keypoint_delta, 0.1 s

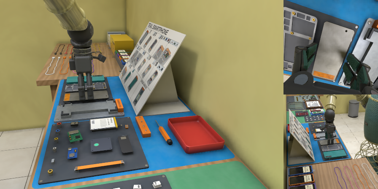R -208 334 801, 0 100 1, 24 1 -97, 85. Camera 359, 1 39 92, 100 -2 0

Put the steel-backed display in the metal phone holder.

R500504500500500500500500500
